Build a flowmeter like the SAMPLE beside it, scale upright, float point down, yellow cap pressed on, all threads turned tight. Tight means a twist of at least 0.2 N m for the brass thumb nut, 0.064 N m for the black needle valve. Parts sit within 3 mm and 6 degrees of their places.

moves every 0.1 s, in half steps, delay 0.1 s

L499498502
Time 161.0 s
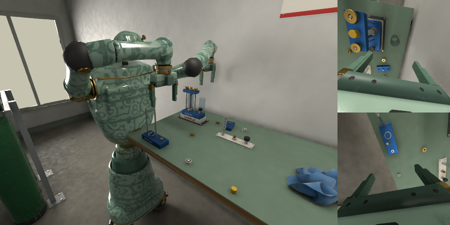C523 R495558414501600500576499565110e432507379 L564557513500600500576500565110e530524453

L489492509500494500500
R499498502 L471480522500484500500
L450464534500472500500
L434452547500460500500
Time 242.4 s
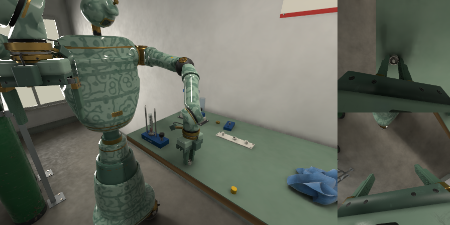C523 R433538331500600500598500518110e364483349 L522613385500600501576500565025e520523448

R523494520502498494500 L502456504493490514500
R549488538504496486490 L504440505489480531500
R576482559511494473500 L504424508486466553500
R593476573516492462489 L506410509486456570500
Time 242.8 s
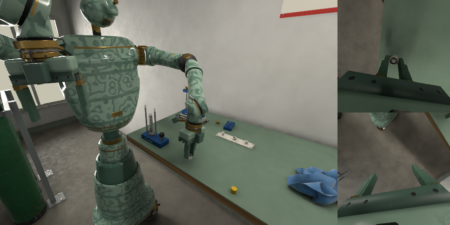C523 R439537335505600502598494519097e366483348 L522605386489599495570512570025e525519454

R599472579517492456500 L506402509491456578500
R600472577517492453490 L506400509495458583500
R600472577517492453500 L508398510501462585500
R602472578515492452490 L509396511504468587500
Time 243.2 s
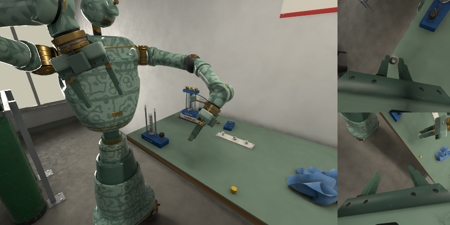C523 R460531351535593514590463522076e370489346 L523584388442578476526546585025e532522467

R603472579515492452500e533532493 L509396511507474589500
R603474576515492452490 L511394512512480590500
R603476576515494450500 L511390512513488591500
R602478574513494448491 L511388512515494592500
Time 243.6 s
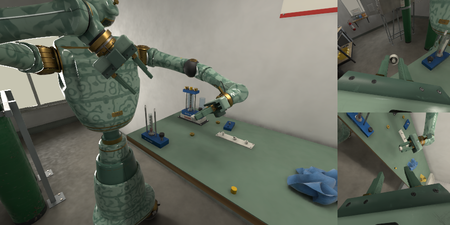C523 R483525368562573527570432522056e378496345 L526562391412529464477541588025e531527466

R601482573512494453500 L510388514515502592500
R598488569511496459500 L509392516513508588500
R582496557506498473500 L498408511509508562500
R560502543502500487500 L487428505505504532500
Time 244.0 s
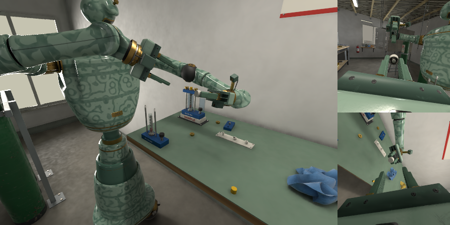C523 R506522384582546535543411517047e392507346 L527538393411472463460508591025e529533464

R544508527 L478452497503502514500
R530512516 L477476494501500506500
R516508506 L486492496
hold
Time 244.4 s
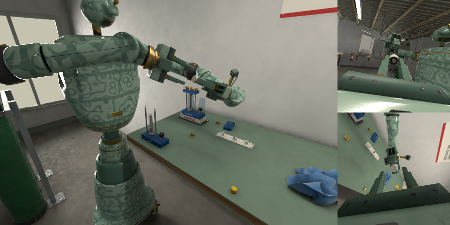C523 R517523390584541535538409516047e402509350 L524527393416459464461500592025e532532473

hold
hold
hold
hold
R511504505501500498500
